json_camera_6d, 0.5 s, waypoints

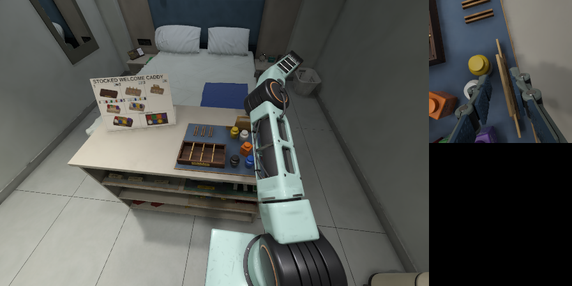R 184 -178 840, -47 54 70, 10 -75 65, 30. Base. Camera 1479, 0 -65 -76
{"arm": {"position": [0.184, -0.178, 0.840], "rotation": [-0.879, -0.373, -0.296, 0.101, -0.754, 0.649], "gripper": 0.030}, "base": [0.000, 0.000, 0.000]}

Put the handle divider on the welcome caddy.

{"arm": {"position": [0.183, -0.145, 0.879], "rotation": [-0.882, -0.371, -0.289, 0.110, -0.761, 0.640], "gripper": 0.025}, "base": [0.000, 0.000, 0.000]}
